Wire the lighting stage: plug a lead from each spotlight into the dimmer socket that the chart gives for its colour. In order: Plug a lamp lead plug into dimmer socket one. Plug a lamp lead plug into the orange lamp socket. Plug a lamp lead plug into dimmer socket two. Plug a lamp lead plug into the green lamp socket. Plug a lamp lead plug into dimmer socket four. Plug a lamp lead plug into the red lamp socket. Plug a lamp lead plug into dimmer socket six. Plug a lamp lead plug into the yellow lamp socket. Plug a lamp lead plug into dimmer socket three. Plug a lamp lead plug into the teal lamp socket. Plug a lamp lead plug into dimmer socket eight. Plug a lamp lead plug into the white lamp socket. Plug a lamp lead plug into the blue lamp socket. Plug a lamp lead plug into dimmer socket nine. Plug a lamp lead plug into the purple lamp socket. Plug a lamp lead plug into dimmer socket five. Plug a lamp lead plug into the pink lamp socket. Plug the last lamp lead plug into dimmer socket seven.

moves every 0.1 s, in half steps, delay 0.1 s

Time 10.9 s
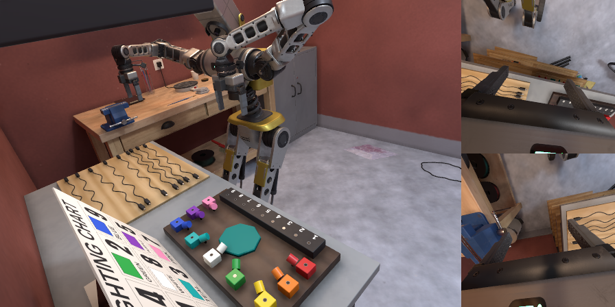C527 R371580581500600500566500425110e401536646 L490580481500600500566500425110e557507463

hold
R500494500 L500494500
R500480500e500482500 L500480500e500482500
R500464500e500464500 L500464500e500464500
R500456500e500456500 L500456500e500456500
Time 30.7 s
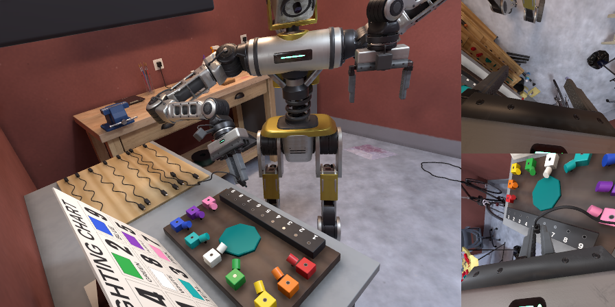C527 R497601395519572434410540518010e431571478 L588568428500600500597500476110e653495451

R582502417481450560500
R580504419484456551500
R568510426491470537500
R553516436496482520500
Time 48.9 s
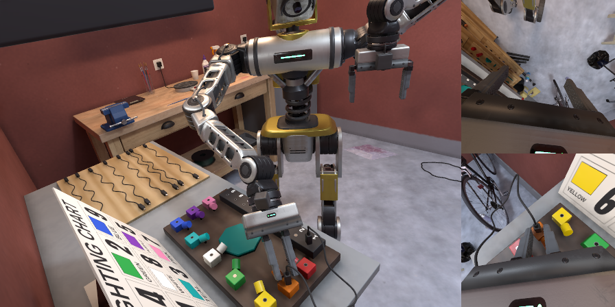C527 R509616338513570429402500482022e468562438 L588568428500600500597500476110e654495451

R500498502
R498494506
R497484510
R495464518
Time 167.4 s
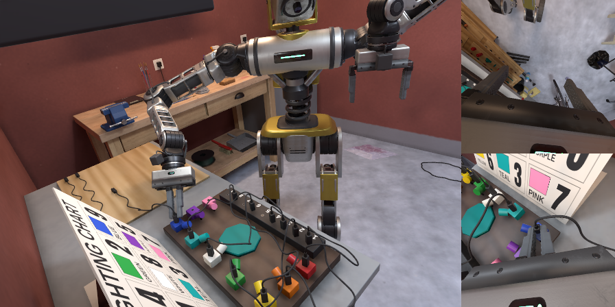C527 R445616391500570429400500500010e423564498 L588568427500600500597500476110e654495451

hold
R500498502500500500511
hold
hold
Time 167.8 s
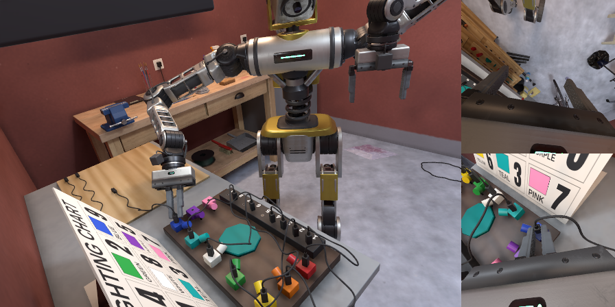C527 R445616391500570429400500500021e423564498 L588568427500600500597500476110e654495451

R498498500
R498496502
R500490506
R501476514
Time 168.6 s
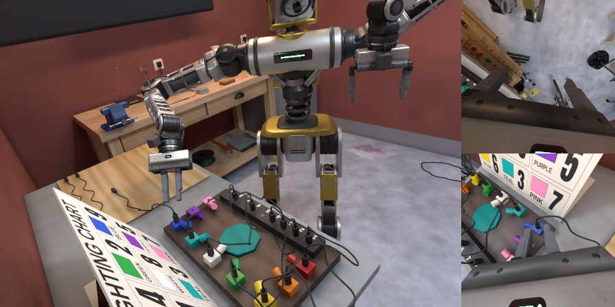C527 R444604397499573432400497499021e421558502 L588568428500600500597500476110e654495451

R459436539534486525500
R442468547542482527500
R424504558544480527500
R413528565544480525506
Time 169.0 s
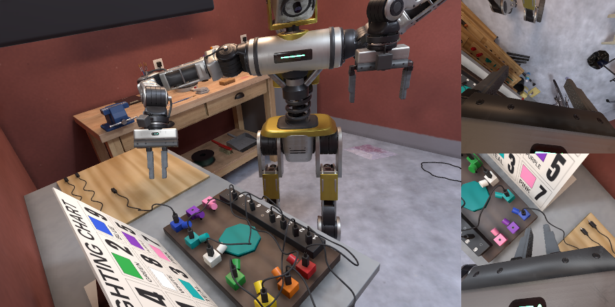C527 R434593407490588453403481484021e420551502 L588568428500600500597500476110e654495451

R409534568546480524500
R409536568546480522500
R409536568546480520500
R407536568548480518500
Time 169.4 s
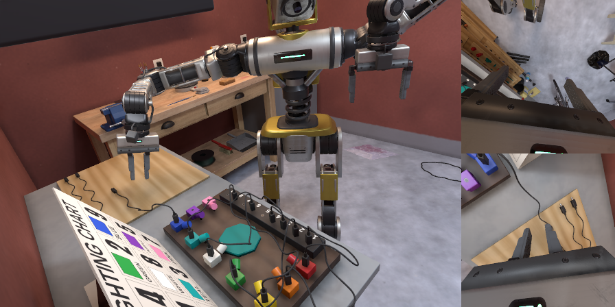C527 R412601424478597486413474459027e419550503 L588568428500600500597500476110e654495451

R409534568547480516500
R409532568547480514500
R409532568549478512500
R411532563547480510500
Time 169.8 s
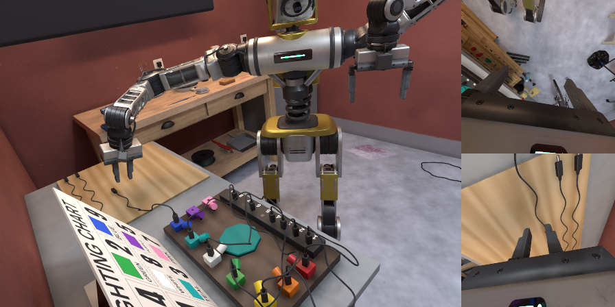C527 R395607437470594513422483440027e420551502 L588568428500600500597500476110e654495451

R415530561543484509500e502504476
R430526552533486507500e503506486
R449516534520492504500e503508492
R472510520510496503500e502506496
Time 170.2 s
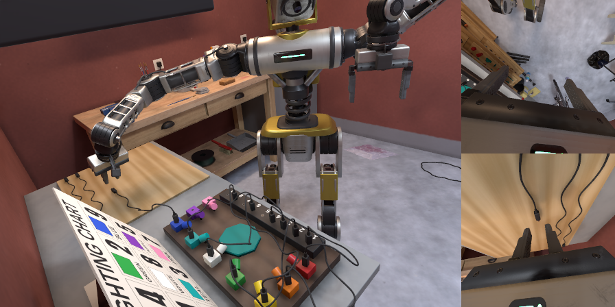C527 R378613449463586535430498429027e420553498 L588568428500600500597500476110e654495451

hold
hold
hold
hold
R498512500507502507500
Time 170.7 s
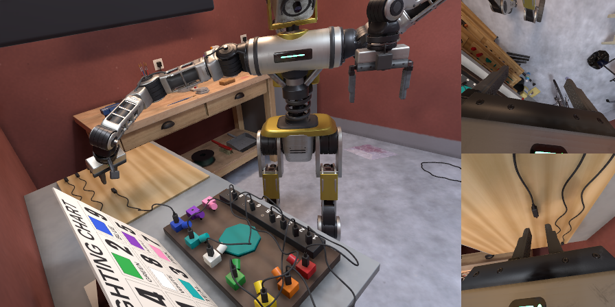C527 R376614451461585537430500428027e420553497 L588568428500600500597500476110e654495451

R498524502515504515500
R498536502522504518500
R498542502522504520500
R500538502513502515500
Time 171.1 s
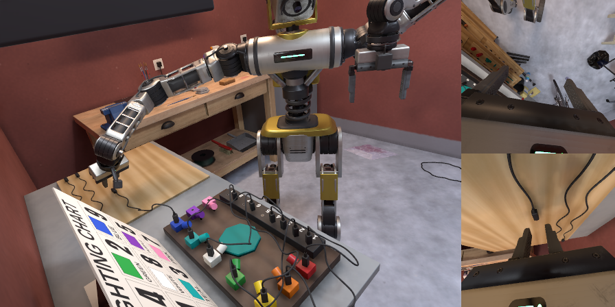C527 R375619451455577546429500430027e422557492 L588568428500600500597500476110e654495451

R500530500
R500518500
R500510500
hold
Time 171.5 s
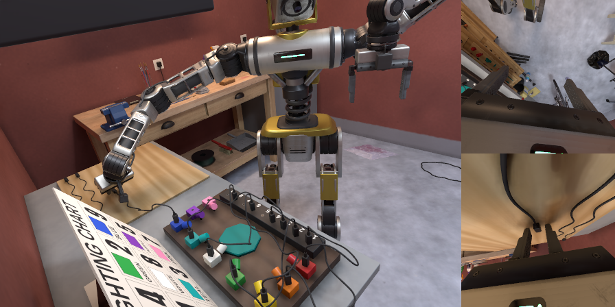C527 R375625452451571551428500431027e424561488 L588568428500600500597500476110e654495451

hold
R500500500500500500472
hold
hold
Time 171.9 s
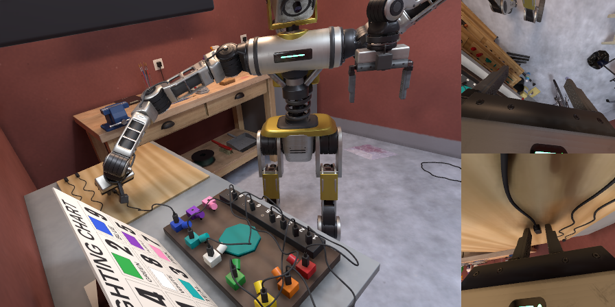C527 R375626452451571551428500430016e424561488 L588568428500600500597500476110e654495451

hold
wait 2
R502484500
R504462498498500498500
R513436493495498490500
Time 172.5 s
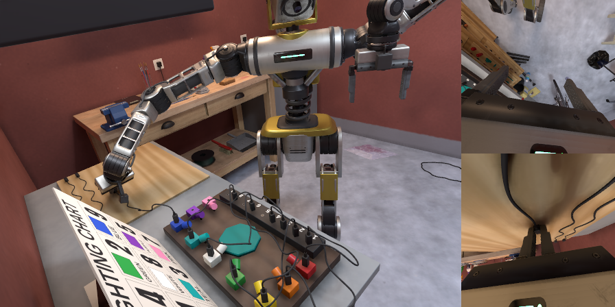C527 R376625452451571551428500430010e424561488 L588568428500600500597500476110e654495451

R527416488491498483500
R545406482484498473500
R556404475479498466500
R566408471477496460500
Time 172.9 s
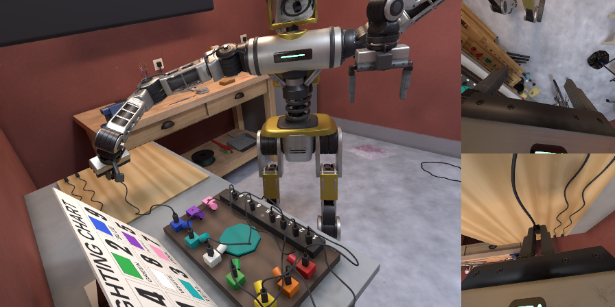C527 R381608449459580544430503429010e421553494 L588568428500600500597500476110e653495451

R575414466475496460500
R583422463475496460500
R591430461475496460500
R595434458473494460500
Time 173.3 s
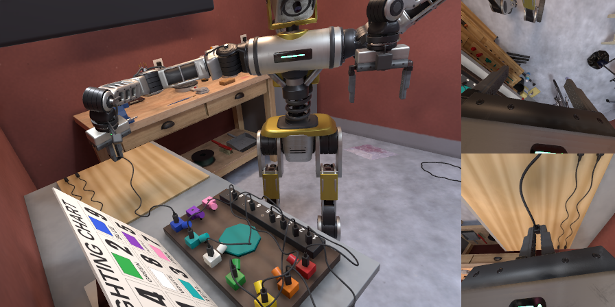C527 R397589442483595526434509425010e420547497 L588568428500600500597500476110e653495451

R597438456473494460500
R599452456473496460500
R603468454471496460500
R608486451469494460500e499502508
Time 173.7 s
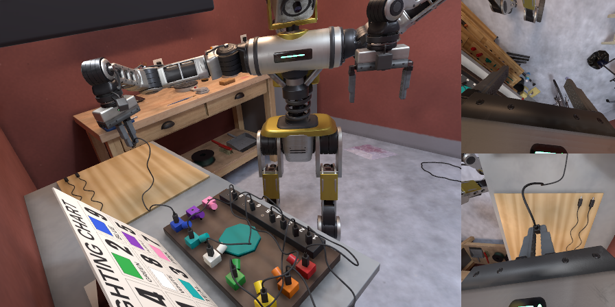C527 R421575431514599503441511420010e420546497 L588568428500600500597500476110e653495451

R612502449469494460500e499504512
R612512449469496460500
R608520451469496462500
R595538456469496462500
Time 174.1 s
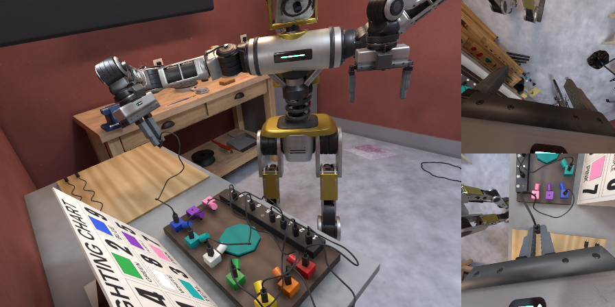C527 R441575422537591485447508416010e419547499 L588568428500600500597500476110e654495451

R579556463469496464500
R560572473476498472500
R545578480482500481500
R535574483489500489500
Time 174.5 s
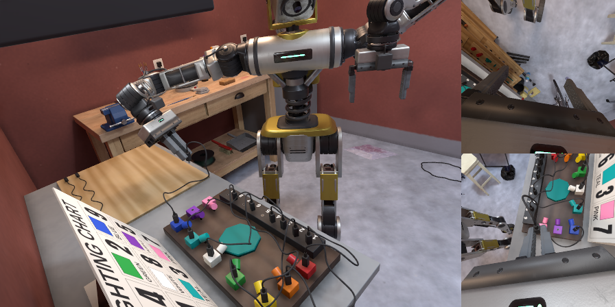C527 R460588413559574467451501413010e420553503 L588568428500600500597500476110e654495451

R527562486
R519544490
R512528495
R506514498
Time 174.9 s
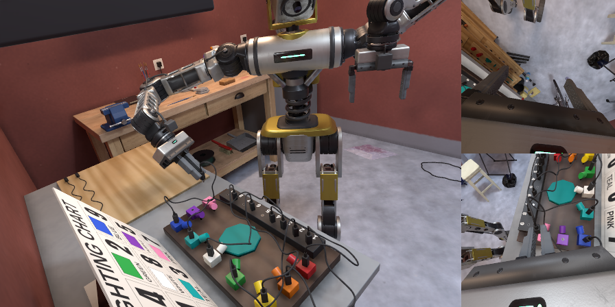C527 R465600411562570465451500413010e421557501 L588568428500600500597500476110e654495451

hold
hold
hold
hold
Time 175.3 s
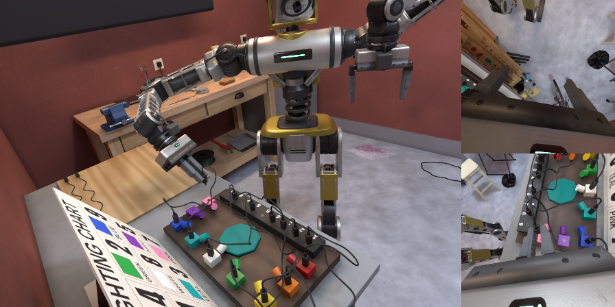C527 R466601411562571465451500413010e421558501 L588568428500600500597500476110e654495451

hold
R514504505
R533508507
R547510508
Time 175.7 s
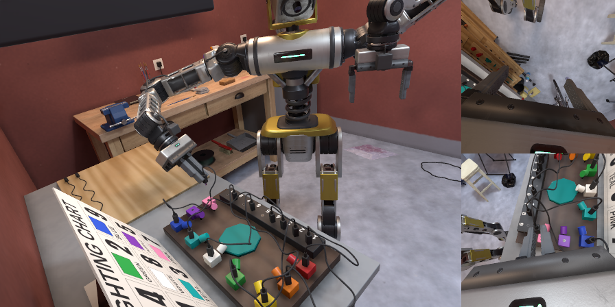C527 R467602411562571465451500413010e421558501 L588568428500600500597500476110e654495451

R551514510500502498500
R541526509
R529536506
R516536503
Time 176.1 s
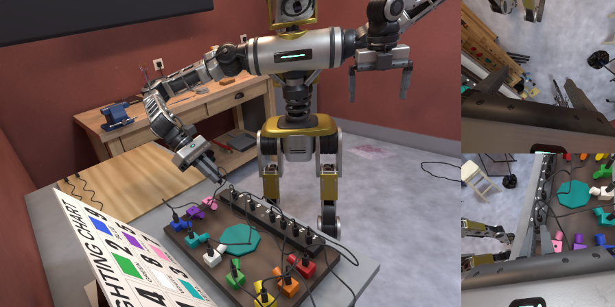C527 R477607413562570464450500413010e422560501 L588568428500600500597500476110e654495451

R508532501
R502528502
R500524500
R500522500
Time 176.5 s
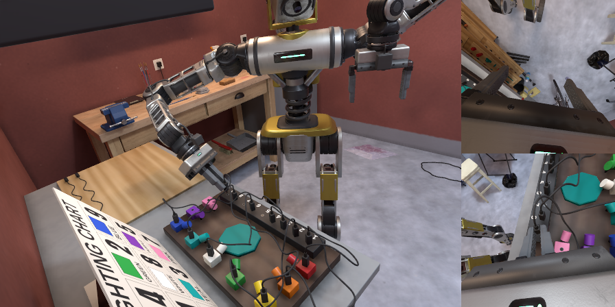C527 R479613413562570464450500413010e422562500 L588568428500600500597500476110e654495451

R500522502
R498524502
R498526502
R498526502
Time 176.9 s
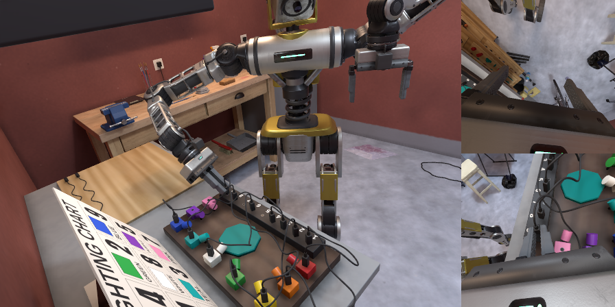C527 R479616413563569463450500413010e423564500 L588568428500600500597500476110e654495451

hold
hold
hold
R498508502
R498498502
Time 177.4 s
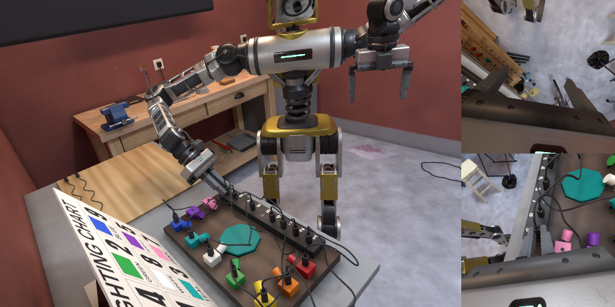C527 R479616413563569463450500413010e423564500 L588568428500600500597500476110e653495451

R500496502
hold
hold
hold
R498496502502498500511
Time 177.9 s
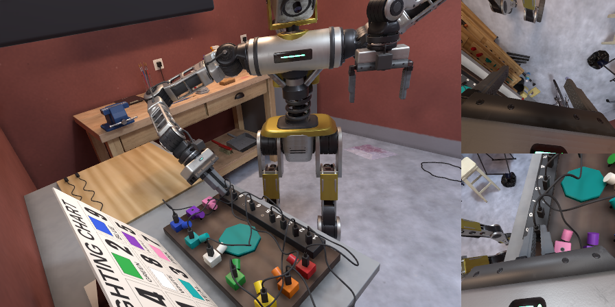C527 R479616413562570464450500414010e423564500 L588568427500600500597500476110e654495451

hold
R498496502500500500500
hold
hold
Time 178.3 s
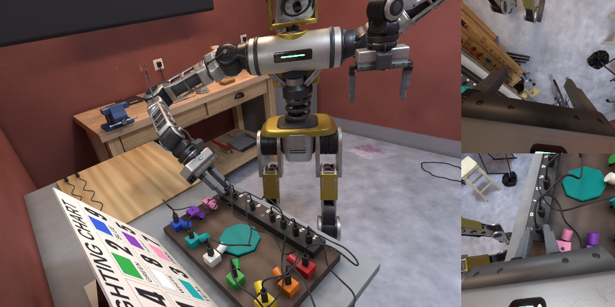C527 R479615413562570465450500413021e423564500 L588568428500600500597500476110e654495451

R496494502
R492486505
R485470507502504500500
R477454512508510497500
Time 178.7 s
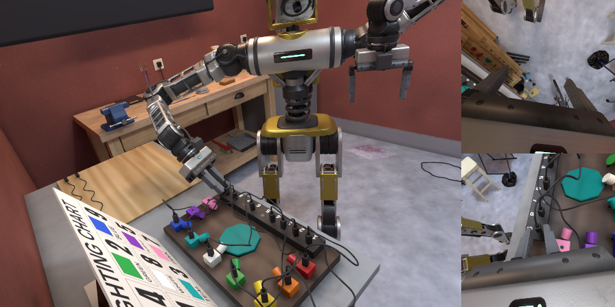C527 R478613414562570465450501413021e422561502 L588568428500600500597500476110e654495451

R475444514517522493500
R475444514529538490500
R473450516539552485500
R472458520543560482500
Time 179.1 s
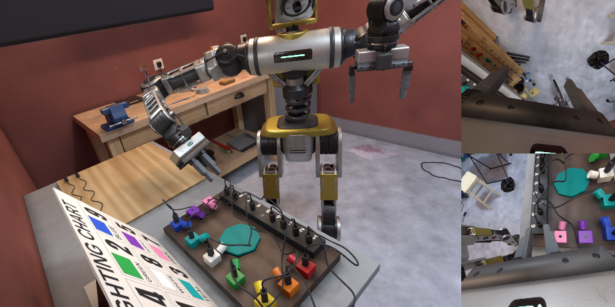C527 R473603417559572463436514424021e420555506 L588568428500600500597500476110e654495451

R470462523543564481500
R468466525543566481506
R466470527540568479500
R464474527538568479500
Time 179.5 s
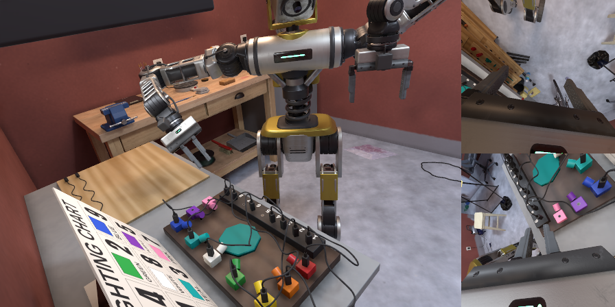C527 R466594422551576461414542470024e419547513 L588568428500600500597500476110e654495451

R460482529536568477500
R458490531536570477500
R457496534534570477500
R456498532532570477500e512466543
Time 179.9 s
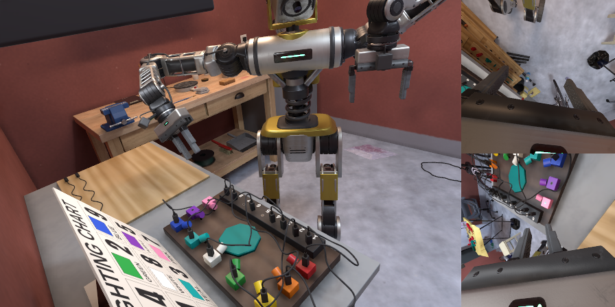C527 R458590428543580458423557528027e421538522 L588568428500600500597500476110e654495451

R457498534530572475500
R457498534528572476500
R457500534526572474500
R456498532524572474500
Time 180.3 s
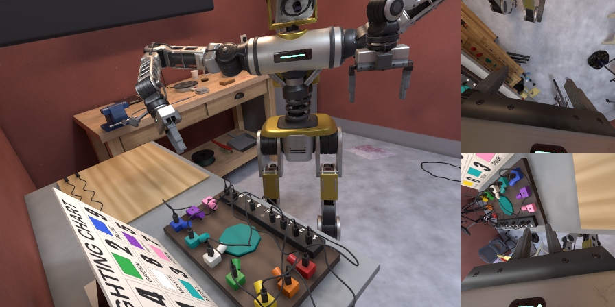C527 R447589437533583455469555577027e425527533 L588568428500600500597500476110e653495451

R457498534522572474500
R457498534520574474500
R455498534520574472500
R455498534518574470500e524468524
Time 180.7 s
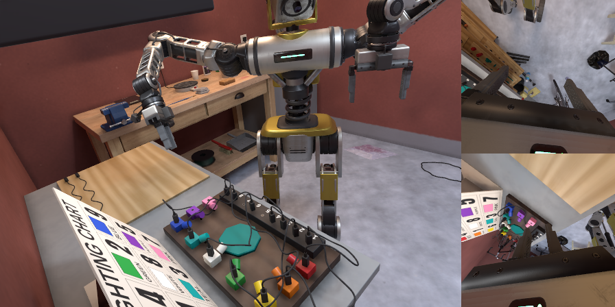C527 R439589443525584452519544588027e429520538 L588568428500600500597500476110e653495451

R457498534514574471500e526468522
R457496534512574471500e528466518
R457498534512574471500e525464514
R456498532510574471500e525466510
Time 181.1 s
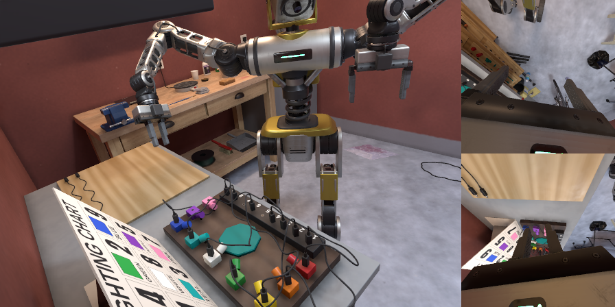C527 R428588451515585450577522560027e436511543 L588568428500600500597500476110e654495451

R456498532506568473500
R459498533504558476500
R466498527503540482500
R475500518501522490500
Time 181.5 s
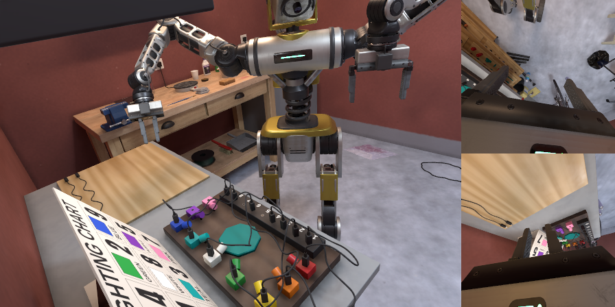C527 R420588458508585448598504522027e440506544 L588568428500600500597500476110e654495451

R487500509500510496500
hold
hold
hold
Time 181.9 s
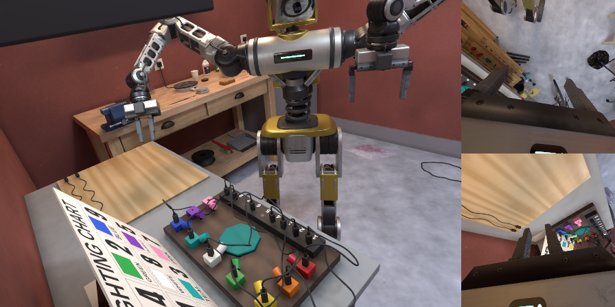C527 R416588460506585447599499511027e441506545 L588568428500600500597500476110e654495451

B500500502
B500500507
B500500514
B500500522
R502500498 B500500530
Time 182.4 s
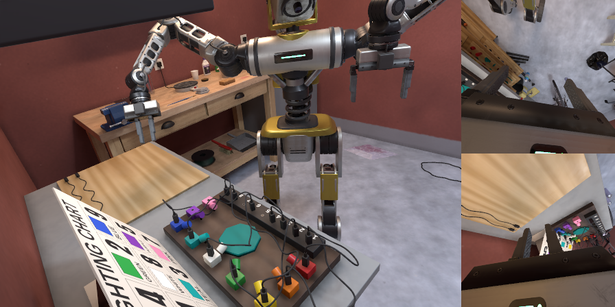C527 R417588457507585447599500513027e440506543 L589568428500600500598500478110e655495454

B500500537
L502500500 B500500543
B500500549
B500500555
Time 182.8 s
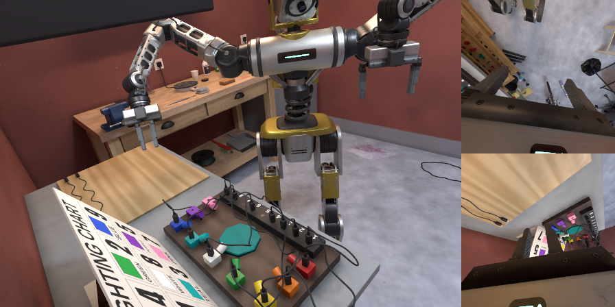C527 R425588441514585449597500526027e436506526 L599568434500600500600500491110e661495470

R500500498 B500500561
B500500566
L500500502 B500500570
B500500574
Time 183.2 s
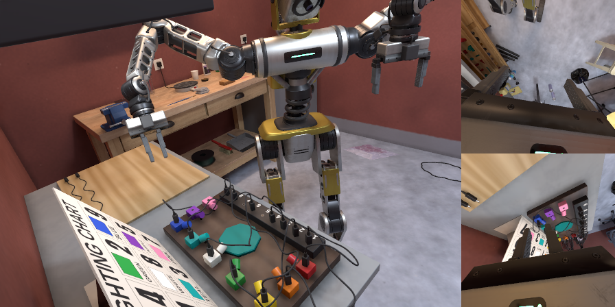C527 R437588421522585452591499541027e434506509 L610568443500600500600500507110e665495486

B500500578
B500500580
B500500581
B500500582
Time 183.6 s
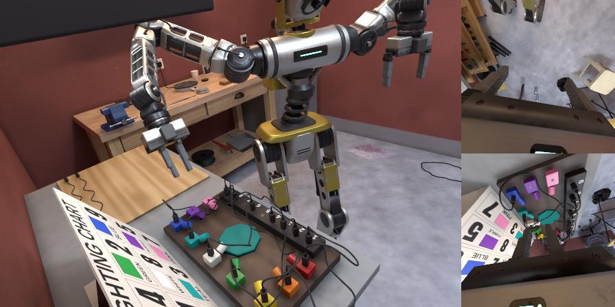C527 R463588394534585459577499564027e437506475 L624568461500600500594500533110e665496521

B500500583
B500500583
B500500582
B500500580
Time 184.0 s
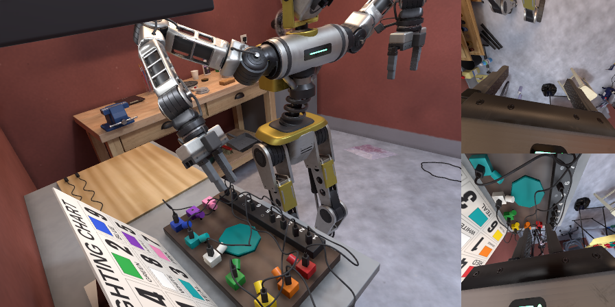C527 R489588377542585468561499579027e445506454 L632568478500600500585500553110e660496542

B500500578
B500500575
B500500571
B500500567
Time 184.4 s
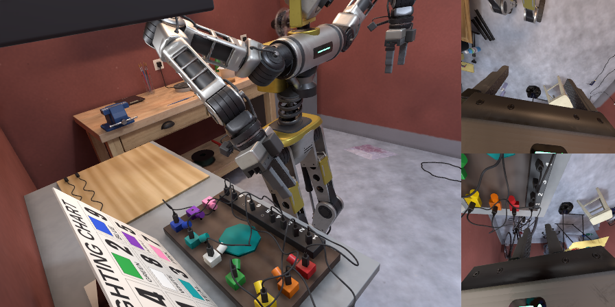C527 R521588366549585479540499591027e460506430 L635568498500600500570500572110e648496567

B500500562
B500500556
B500500550
B500500545
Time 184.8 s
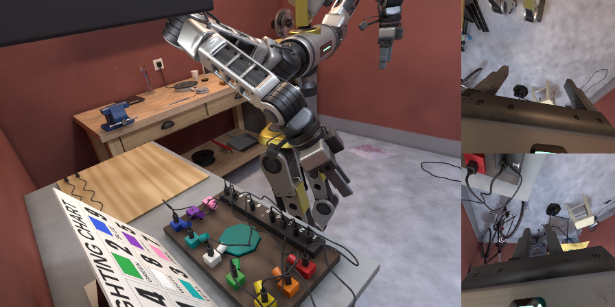C527 R548588363552585489522500597027e476506414 L635568515500600500555500584110e634496585

R498500500 B500500538
B500500531
L500500498 B500500523
B500500516
